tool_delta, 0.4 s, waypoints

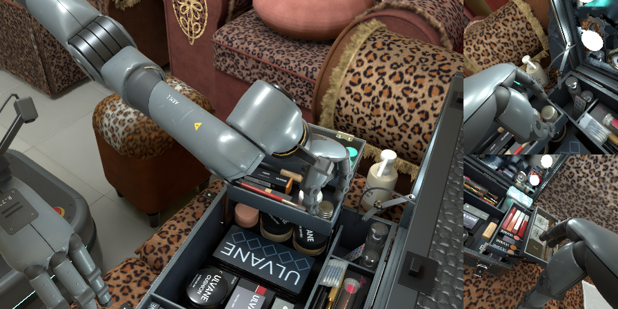R -194 482 319, 0 100 0, 79 0 -62, 96, tips 17 -13 122, 29 106 123, 6 107 125, -18 107 121. L 148 562 517, 9 99 -13, -71 -3 -70, 22, tips 17 -20 124, 26 -73 125, 6 -44 75, -13 -40 67. Camera 734, 0 67 74, 100 0 0

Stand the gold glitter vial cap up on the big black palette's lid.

R500500500 L499496510499500500497t500498500i500502500m500501500r500500500
